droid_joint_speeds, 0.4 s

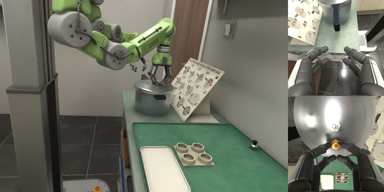R joints -32 -10 60 68 105 165 136, 429 24 169, 0 0 -100, 100 3 0, 23, tips 18 -20 147, 18 20 147, -18 9 143, -18 -7 143. L joints 55 9 65 16 107 -163 26, 403 443 152, 12 -66 -74, -99 -2 -14, 40, tips 18 28 147, 18 -28 147, -18 -28 146, -18 28 146. Torso joints 807. Base. Camera 163 -843 409, 21 92 -33, 98 -19 10

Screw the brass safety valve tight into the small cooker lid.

[0.00, 0.02, 0.25, -0.41, 0.38, -0.42, -1.64, 0.79, 0.000, -0.003, -0.001, 0.000, 0.005, 0.000, 0.000, 0.024, 0.007, 0.000, -0.027, 0.006, 0.00, 0.00, 0.00, 0.00, 0.00, 0.00, 0.00, 0.68, 0.000, 0.000, 0.000, 0.000, 0.000, 0.000, 0.000, 0.000, 0.000, 0.000, 0.000, 0.000, 0.000, 0.000, 0.000, 0.000]
